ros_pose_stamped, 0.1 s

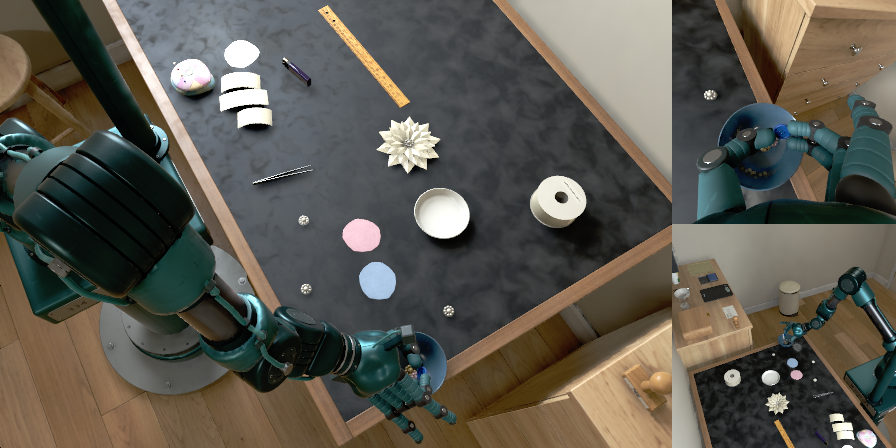R 551 396 66, 48 64 -59, 87 -41 27, 13, tips 0 -19 129, 35 79 145, 12 12 131, -12 11 131, -35 86 142. Camera 583 220 962, -33 19 -92, 49 87 0
pose: {position: {x: 0.5506, y: 0.3959, z: 0.0657}, orientation: {x: -0.718, y: -0.530, z: -0.433, w: 0.129}}
gripper: {position: 0.0127}
thumb: {thumb_x: 0.0000, thumb_y: -0.0192, thumb_z: 0.1287}
index: {index_x: 0.0345, index_y: 0.0787, index_z: 0.1447}
middle: {middle_x: 0.0115, middle_y: 0.0118, middle_z: 0.1307}
ring: {ring_x: -0.0115, ring_y: 0.0115, ring_z: 0.1306}
little: {little_x: -0.0345, little_y: 0.0856, little_z: 0.1422}

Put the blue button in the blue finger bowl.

pose: {position: {x: 0.5496, y: 0.3965, z: 0.0605}, orientation: {x: -0.717, y: -0.528, z: -0.436, w: 0.131}}
gripper: {position: 0.0000}
thumb: {thumb_x: 0.0000, thumb_y: -0.0167, thumb_z: 0.1277}
index: {index_x: 0.0345, index_y: 0.0777, index_z: 0.1447}
middle: {middle_x: 0.0115, middle_y: 0.0103, middle_z: 0.1302}
ring: {ring_x: -0.0115, ring_y: 0.0100, ring_z: 0.1301}
little: {little_x: -0.0345, little_y: 0.0871, little_z: 0.1412}
